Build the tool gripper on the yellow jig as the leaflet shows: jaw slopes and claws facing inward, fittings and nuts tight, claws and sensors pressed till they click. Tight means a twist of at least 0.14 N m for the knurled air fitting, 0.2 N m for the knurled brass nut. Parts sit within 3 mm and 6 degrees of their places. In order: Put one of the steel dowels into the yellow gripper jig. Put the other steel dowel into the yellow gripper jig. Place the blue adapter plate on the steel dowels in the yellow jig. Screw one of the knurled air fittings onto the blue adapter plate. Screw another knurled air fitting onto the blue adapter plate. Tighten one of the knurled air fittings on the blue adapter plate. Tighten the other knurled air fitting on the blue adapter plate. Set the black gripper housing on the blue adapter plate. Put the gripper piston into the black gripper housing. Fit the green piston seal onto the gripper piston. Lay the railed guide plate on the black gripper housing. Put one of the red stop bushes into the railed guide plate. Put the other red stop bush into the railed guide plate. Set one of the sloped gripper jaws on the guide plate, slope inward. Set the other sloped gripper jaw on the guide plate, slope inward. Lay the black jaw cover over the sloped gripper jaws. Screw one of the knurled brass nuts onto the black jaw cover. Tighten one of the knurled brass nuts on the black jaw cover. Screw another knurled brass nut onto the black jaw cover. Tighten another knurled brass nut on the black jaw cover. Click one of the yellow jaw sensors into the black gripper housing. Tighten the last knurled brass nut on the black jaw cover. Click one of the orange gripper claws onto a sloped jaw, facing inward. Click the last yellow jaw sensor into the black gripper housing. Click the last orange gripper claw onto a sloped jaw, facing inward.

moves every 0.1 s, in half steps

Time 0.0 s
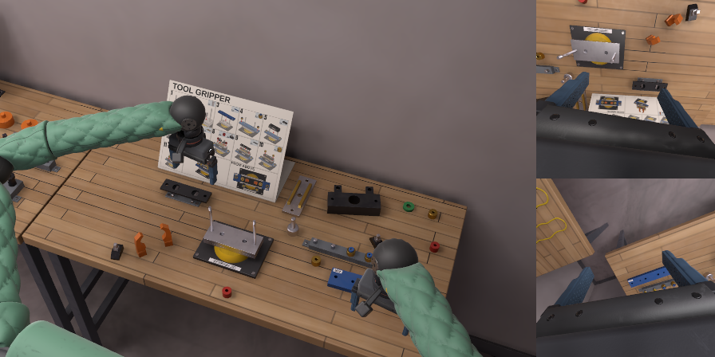C547 R563809433500600500414500550110e584733309 L453818549500600500414500550110e331780521

R497498499 L497498499
B502499501
B506495503
B512490506
B518486510
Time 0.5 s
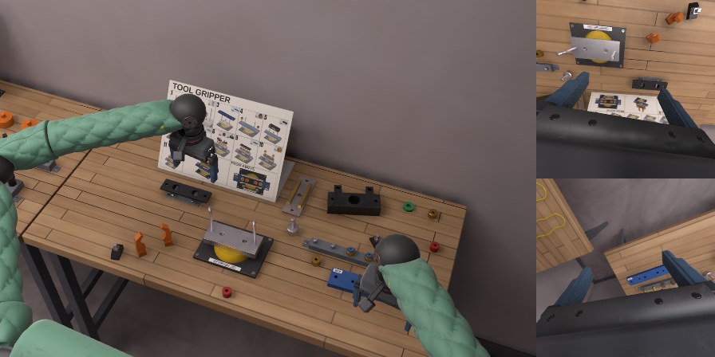C547 R566809437500600500413500549110e587733312 L454818552500600500413500549110e333780521

B523482513
B528478514
B532475516
R498494494 B535473518
B535472519
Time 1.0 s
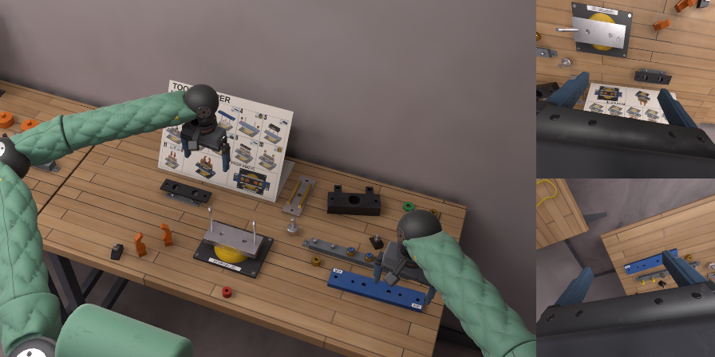C547 R580809453500600500410500544110e606733329 L462818562500600500410500544110e341780524

B536472519
B535473518
B533475517
B529478515
B525481513
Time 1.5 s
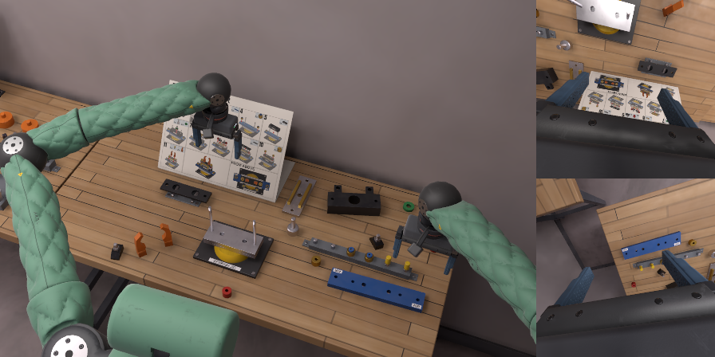C547 R593810472500600500408500539110e628733350 L468818573500600500408500538110e350780528

B520484511
B514488508
B507494504
hold
hold
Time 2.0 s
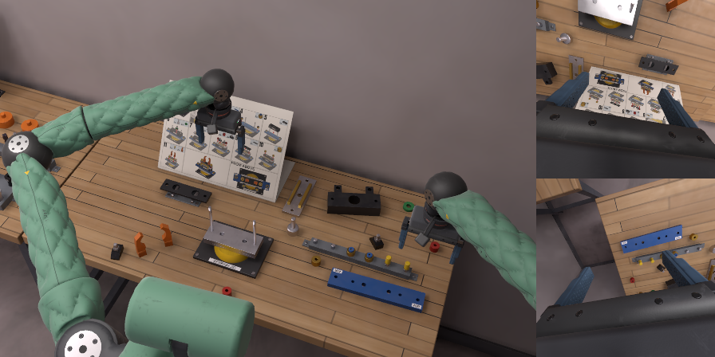C547 R596809477500600500407500537110e635733358 L470818576500600500407500537110e353780529

hold
hold
L503500501
hold
hold
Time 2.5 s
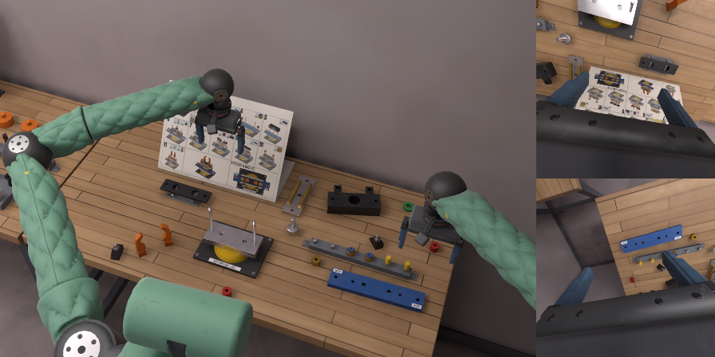C547 R596809478500600500407500537110e635733358 L470818576500600500407500537110e353780529

hold
hold
hold
hold
hold
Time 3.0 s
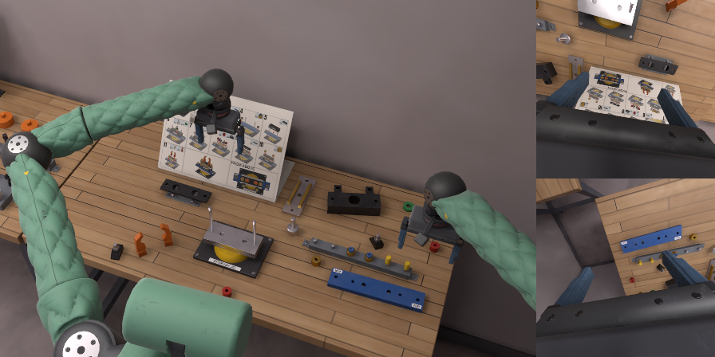C547 R596809477500600500407500537110e635733358 L469818576500600500407500537110e353780529

R501498497
R502496495500502500500
R506494492
R509494490502504499500
R511496490502504499500e497496503
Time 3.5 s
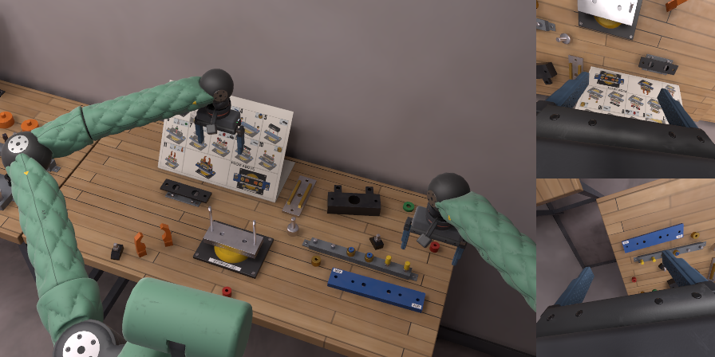C547 R598809476500600501408500539110e636734356 L469818576500600500407500537110e353780529

R515496488501506497500
R517494488501506497500
R518494485500506500500e499500498
R519494483500506500500e498498494
R523494481501508497500e499498492
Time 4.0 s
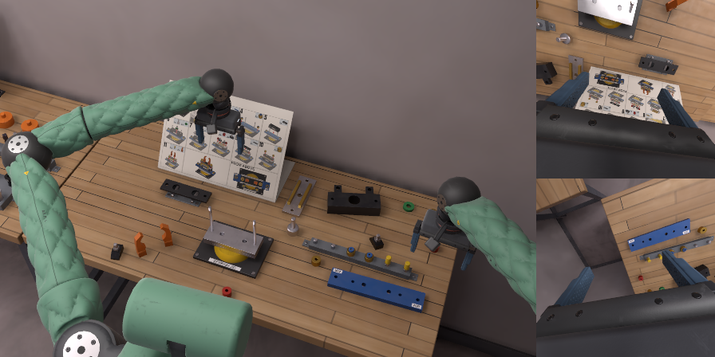C547 R603808473501600501410500544110e635735351 L470818576500600500407500537110e353780529

R525494480501510497500e500502489
R526494478502510499500e499502485
R527494475502510499500e498502484
R529494475502510499500e500504483
R529496475502512499500e500506483
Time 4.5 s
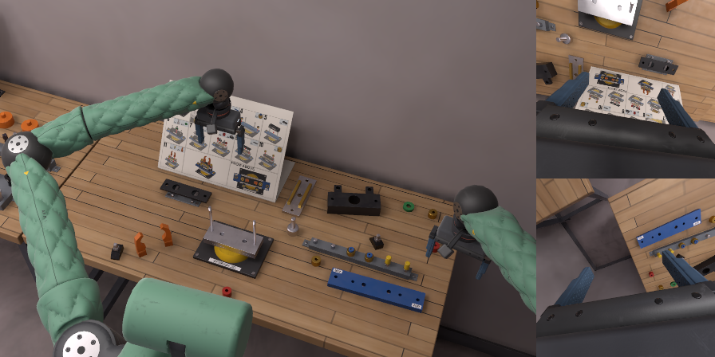C547 R611808467501600503415500552110e636737343 L470818576500600500407500537110e353780529

R530498472502512499500e500506483
R532498470502512499500e499508479
R532498470502512499500e501510478
R532498470502514499500e501512478
R531500468502514499500e501512478
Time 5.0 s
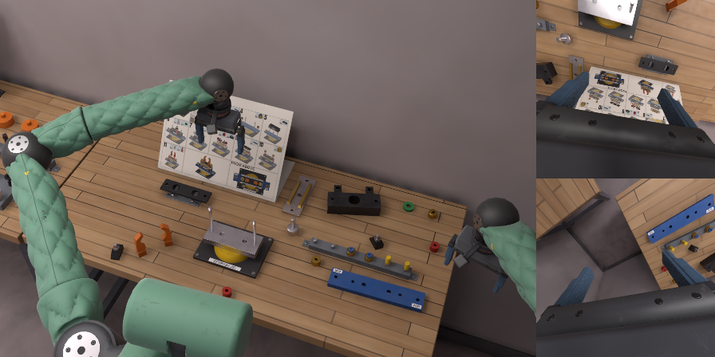C547 R620808460502600505421498562110e636742333 L470818576500600500407500537110e353780529

R532504465502514499500e502514476
R530504466503514501500e503518478
R530506466501514502500e503518478
R528508467501514502500e503520480
R527510469503514501500e503522480
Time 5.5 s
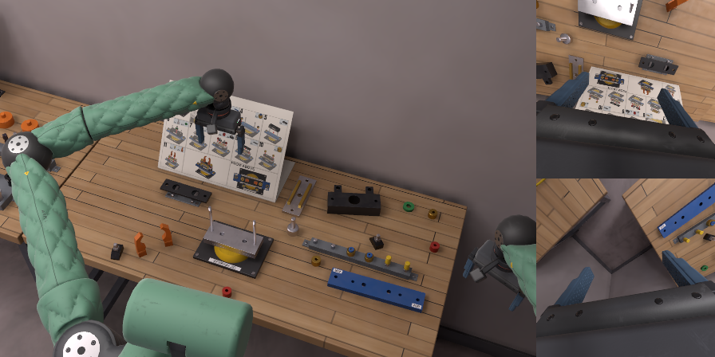C547 R629811452500600506430496571110e637749322 L470818576500600500407500537110e353780529

R525512468503514501500e505526477
R525514468501514504500
R523516469501514504500
R522518471501512504500e509534484
R518520472501512504500e512540485
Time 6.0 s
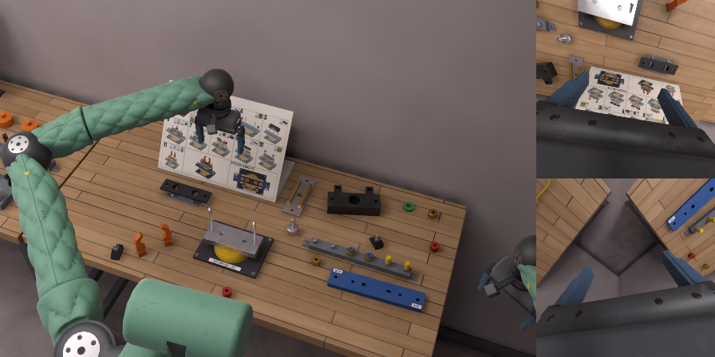C547 R636816444497600508439492579110e637758313 L470818576500600500407500537110e353780529

R517522475501512504500e510540488
R513524476501512504500e512544492
R512526479499510504500e516552492
R510526481499510504500e518554496
R508528487502510506500e517554500
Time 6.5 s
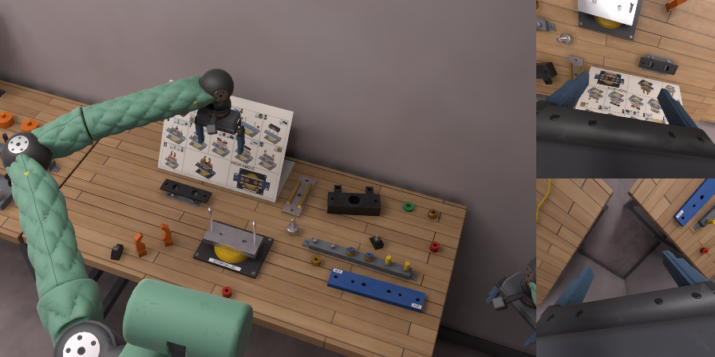C547 R640824439494599510448488585110e639769307 L470818576500600500407500537110e353780529

R505528490502510506500e519560500
R501528491499508504500e521562505
R498530494499508504500e521560512
R497530499499508504500e522562515
R496528501499506504500e522564515
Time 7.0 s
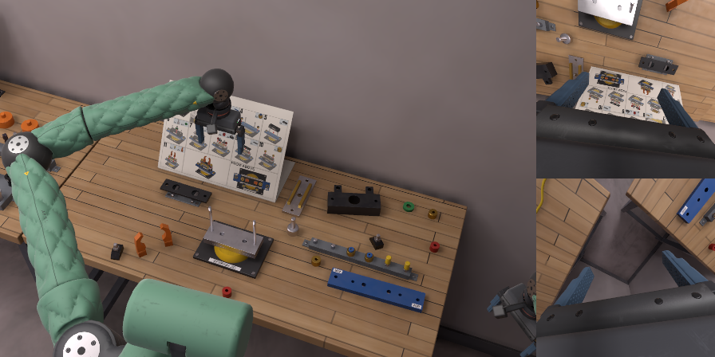C547 R641832438490599511456486588110e641781305 L470818576500600500407500537110e353780529

R493528505499504504500e522560520
R490528508499504504500e522560520
R489526510499504504500e522558526
R487524511499504503500e521554529
R488524513499504503500e520548531
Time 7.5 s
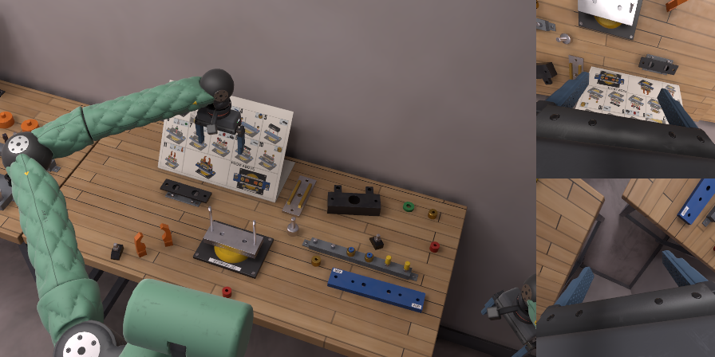C547 R639840441486598511460485590110e645792308 L470818576500600500407500537110e353780529

R486522515e520548531
R483520517499502503500e520546538
R481518519e520542538
R481520519498502501500e519536540
R482516521498502501500e519532540
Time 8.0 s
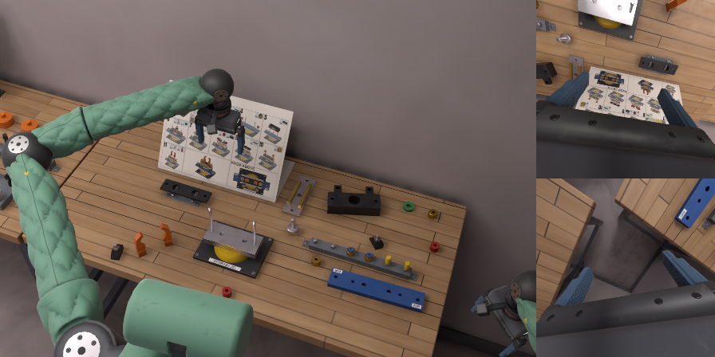C547 R635846446485598509462485591110e648802314 L470818576500600500407500537110e353780529

R482514521e519528540
R480512522497500499500e517528543
R480510522
R480508522497500499500
R480506522497500499500
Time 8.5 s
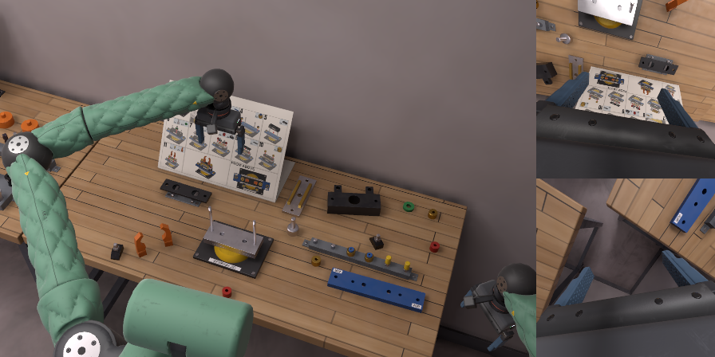C547 R630850452485599507462488592110e651807322 L470818576500600500407500537110e353781529

R482506521497500497500e514516544
R482504521e513510542 Le510498503
R482502521499500496500e513508542
R480500522499498496500e512508545
R480498522499498496500e512502547 Le511510507
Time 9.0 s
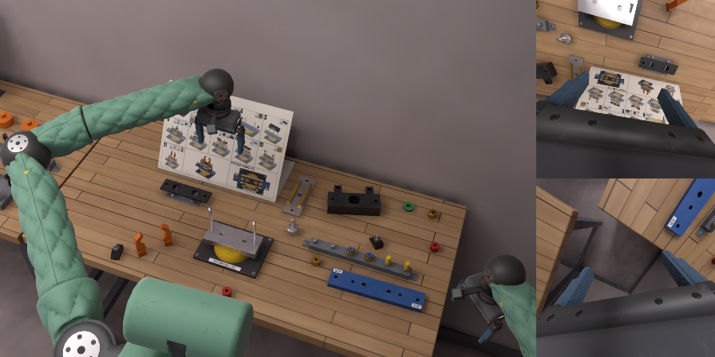C547 R626851458488599505461490591110e654809330 L470818576500600500407500537110e353779529

R483502519497500497500e512504540
R485496518498500494500e513502542
R485496518498500494500e508496542 Le510500505
R488498513498500494500e508496535
R488496513e506494536 Le510502505
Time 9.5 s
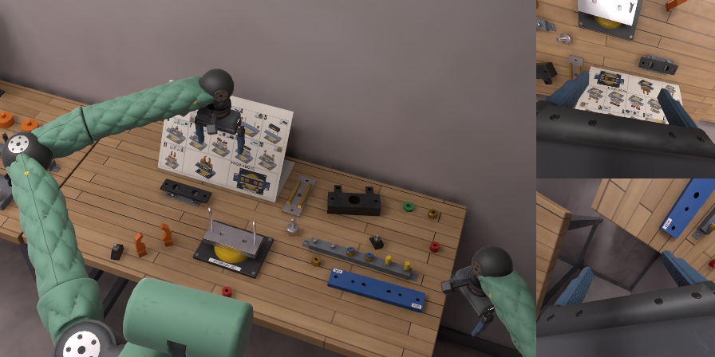C547 R623852463492600503461494592110e655808337 L470818576500600500407500537110e353780529

R488496513499500496500e506494534
R490494512498500494500e506494534
R491494510e504494535
R491494510499500496500e504494530
R492496507499500496500e504494528
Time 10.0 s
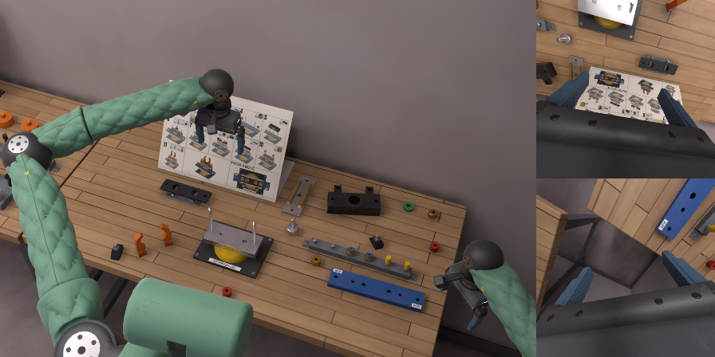C547 R621852466496600501460497592110e656806343 L470818576500600500407500537110e353780529

R492494507499500496500e504492528
R494494506499500496500e504494528
R494494506499500496500e503490527
R493496505
R495494504499500498500
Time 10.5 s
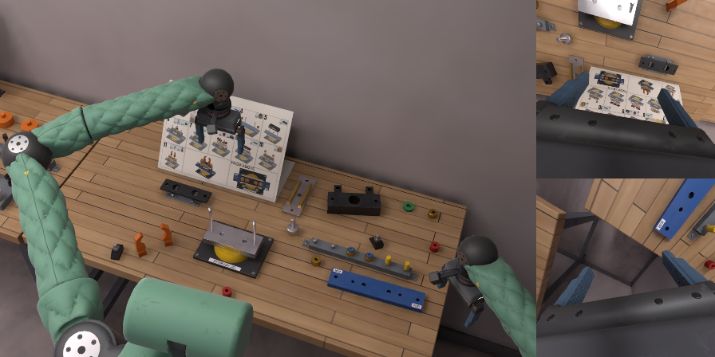C547 R620851468498600500460499592110e657804346 L470818576500600500407500537110e353780529

R496496501499500498500
R496496501
R496496501501500497500
hold
R497496499499500498500
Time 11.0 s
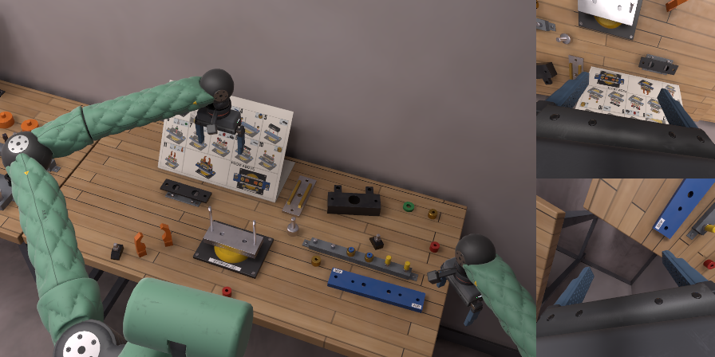C547 R620851468500600500460500592110e657804347 L470818576500600500407500537110e353780529

R497496499
hold
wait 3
R495494498
R495492498
hold
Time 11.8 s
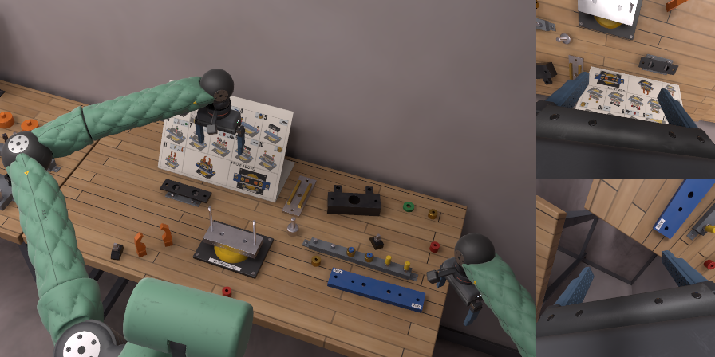C547 R620850468500600500460500592110e657804348 L470818576500600500407500537110e353780529

hold
hold
R478502516501502502460
R458506538499504504460
R438510558498506505460e505486598
